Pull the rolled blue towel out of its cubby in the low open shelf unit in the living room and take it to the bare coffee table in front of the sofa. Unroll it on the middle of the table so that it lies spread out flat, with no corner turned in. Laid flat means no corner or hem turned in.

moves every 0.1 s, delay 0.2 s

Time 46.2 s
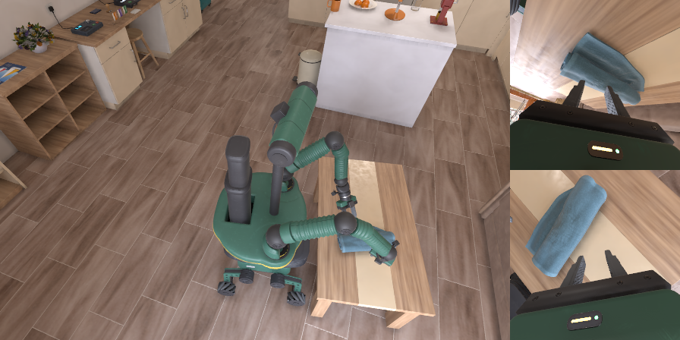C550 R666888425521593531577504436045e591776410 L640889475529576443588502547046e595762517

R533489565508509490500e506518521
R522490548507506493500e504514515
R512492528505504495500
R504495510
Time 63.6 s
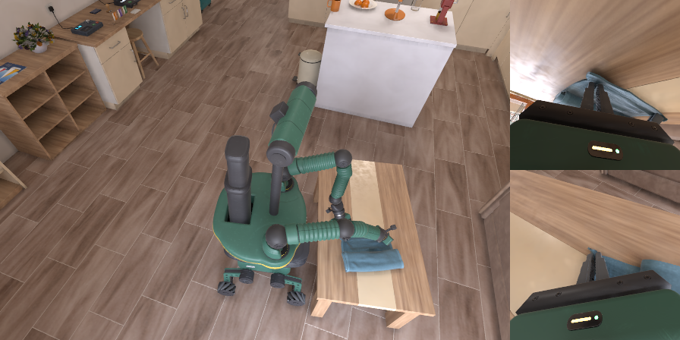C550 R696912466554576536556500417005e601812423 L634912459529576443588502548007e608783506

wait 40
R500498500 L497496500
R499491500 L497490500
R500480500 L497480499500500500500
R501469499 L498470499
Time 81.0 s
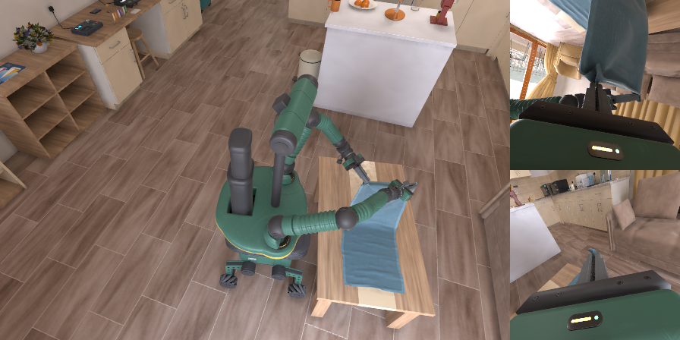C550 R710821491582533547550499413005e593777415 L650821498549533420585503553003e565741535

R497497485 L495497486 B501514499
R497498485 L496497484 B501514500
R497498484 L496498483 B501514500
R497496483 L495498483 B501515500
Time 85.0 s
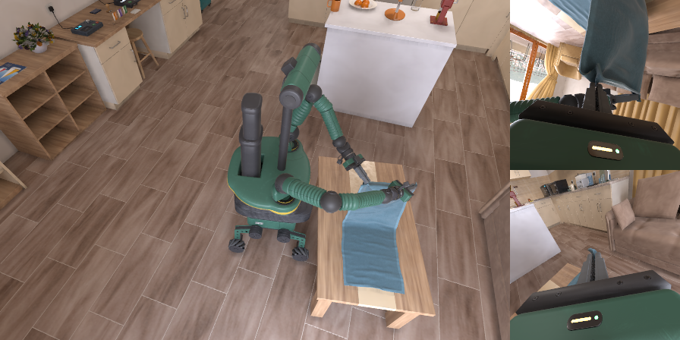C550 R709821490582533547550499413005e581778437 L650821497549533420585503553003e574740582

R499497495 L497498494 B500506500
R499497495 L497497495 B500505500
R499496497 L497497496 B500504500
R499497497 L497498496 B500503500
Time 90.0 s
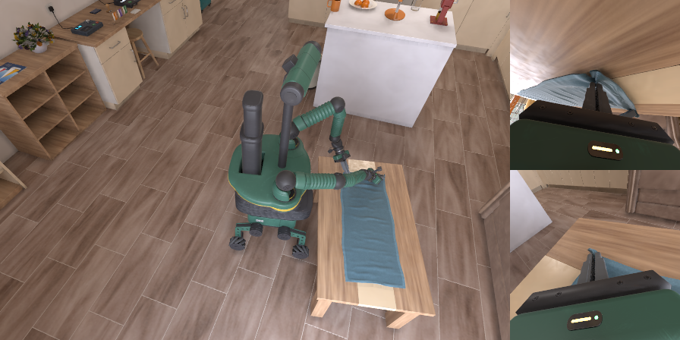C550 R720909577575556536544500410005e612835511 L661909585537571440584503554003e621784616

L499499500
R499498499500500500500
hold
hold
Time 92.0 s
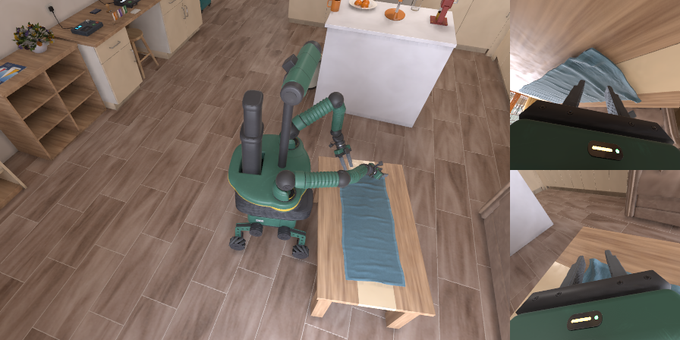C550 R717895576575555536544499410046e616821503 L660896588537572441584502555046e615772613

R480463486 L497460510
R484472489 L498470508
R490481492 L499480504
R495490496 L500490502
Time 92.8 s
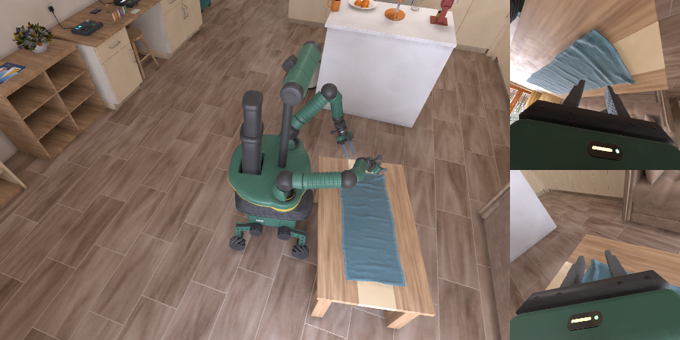C550 R706873568575556536544500410046e615800486 L659873594537572441584502555046e603757610

hold
hold
R500499499
hold
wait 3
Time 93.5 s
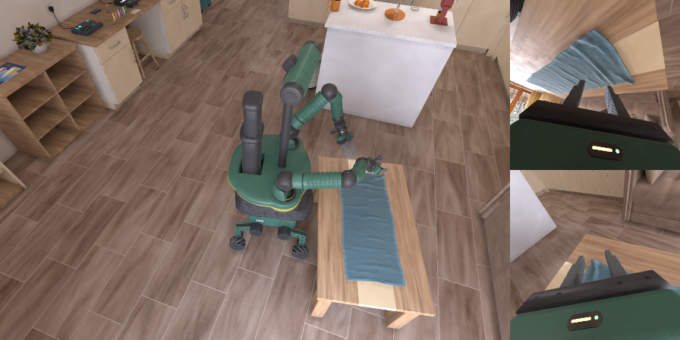C550 R706873568575556536544500410046e615800486 L659873594537572441584502555046e603757610

hold
hold
hold
hold
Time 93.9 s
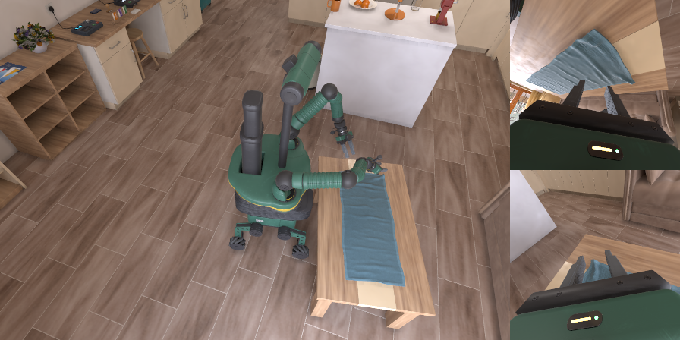C550 R706873568575556536544500410046e615800486 L659873594537572441584502555046e603757610

hold
hold
hold
hold
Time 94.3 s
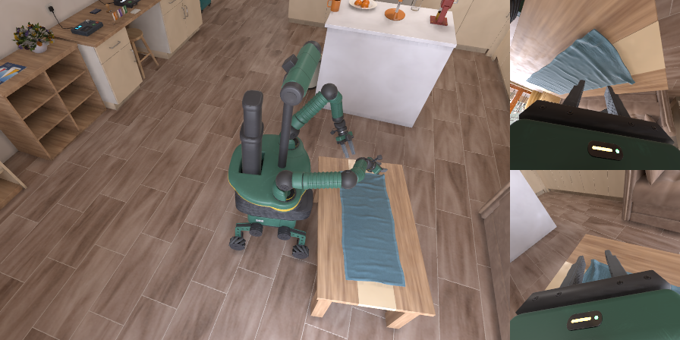C550 R706873568575556536544500410046e615800486 L659873594537572441584502555046e603757610

done
